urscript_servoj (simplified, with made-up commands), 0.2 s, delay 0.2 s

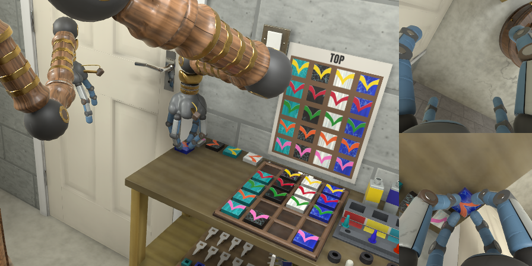R joints 18 65 -98 81 66 -79 -31, 676 25 830, 0 0 -100, -12 99 0, 34, tips 0 -26 179, 28 0 179, 0 28 179, -30 0 179. L joints -40 24 79 113 -26 -116 41, 518 435 854, 0 0 -100, 0 -100 0, 195, tips 0 110 179, 110 0 179, 0 -110 179, -110 0 179. Torso joints 423. Base. Camera -280 -710 1461, 73 52 -44, 61 -78 10
right: servoj([0.3174, 1.1409, -1.7061, 1.4086, 1.1563, -1.3839, -0.5337])
right: rq_move(211)
right: set_thumb([0.000, -0.026, 0.179])
right: set_index([0.028, 0.000, 0.179])
right: set_middle([0.000, 0.028, 0.179])
right: set_ring([-0.030, 0.000, 0.179])
left: servoj([-0.7027, 0.4107, 1.3758, 1.9768, -0.4477, -2.0177, 0.7096])
left: rq_move(0)
left: set_thumb([0.000, 0.110, 0.179])
left: set_index([0.110, 0.000, 0.179])
left: set_middle([0.000, -0.110, 0.179])
left: set_ring([-0.110, 0.000, 0.179])
set_torso([0.423])
set_base([0.000, 0.000, 0.0000])

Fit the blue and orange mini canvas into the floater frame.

right: servoj([0.3228, 1.1456, -1.7008, 1.4214, 1.1596, -1.3927, -0.5305])
right: rq_move(233)
right: set_thumb([0.000, -0.018, 0.175])
right: set_index([0.017, 0.000, 0.174])
right: set_middle([0.000, 0.015, 0.174])
right: set_ring([-0.017, 0.000, 0.174])
set_base([0.000, 0.000, 0.0003])
